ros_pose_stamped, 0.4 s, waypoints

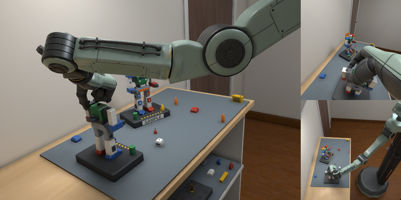R 731 304 211, 47 -6 -88, -5 -100 4, 7, tips 20 37 148, 24 72 150, 8 54 76, -14 52 67. Base. Camera 137 724 476, 61 -71 -36, -78 -62 -8
pose: {position: {x: 0.7309, y: 0.3044, z: 0.2113}, orientation: {x: 0.969, y: -0.017, z: 0.244, w: 0.027}}
gripper: {position: 0.0065}
thumb: {thumb_x: 0.0204, thumb_y: 0.0372, thumb_z: 0.1482}
index: {index_x: 0.0241, index_y: 0.0716, index_z: 0.1503}
middle: {middle_x: 0.0084, middle_y: 0.0540, middle_z: 0.0756}
ring: {ring_x: -0.0142, ring_y: 0.0522, ring_z: 0.0673}
base: {forward: 0.0000, left: 0.0000, turn_left: 0.000}

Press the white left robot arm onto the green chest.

pose: {position: {x: 0.7308, y: 0.3036, z: 0.2083}, orientation: {x: 0.969, y: -0.017, z: 0.244, w: 0.027}}
gripper: {position: 0.0000}
thumb: {thumb_x: 0.0247, thumb_y: 0.0620, thumb_z: 0.1401}
index: {index_x: 0.0261, index_y: 0.0460, index_z: 0.1396}
middle: {middle_x: 0.0084, middle_y: 0.0541, middle_z: 0.0758}
ring: {ring_x: -0.0143, ring_y: 0.0523, ring_z: 0.0673}
base: {forward: -0.0002, left: 0.0000, turn_left: 0.000}
